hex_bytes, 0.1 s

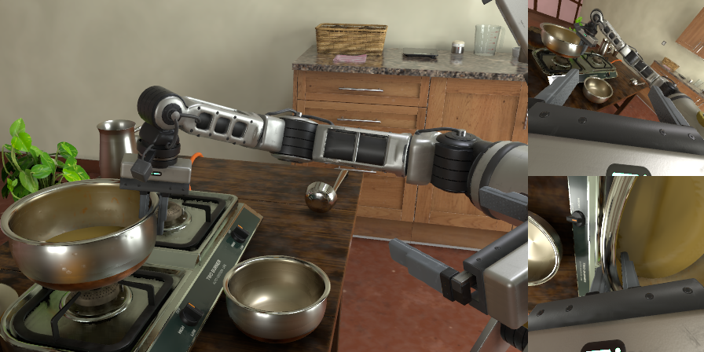R -189 426 848, -14 99 -1, -98 -14 -11, 16. L 183 241 487, -46 7 88, 85 -26 46, 110. Camera 614, 0 36 93, 100 -1 0

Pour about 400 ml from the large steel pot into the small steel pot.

8007F97FF7E2816803FFD800800800800800800000
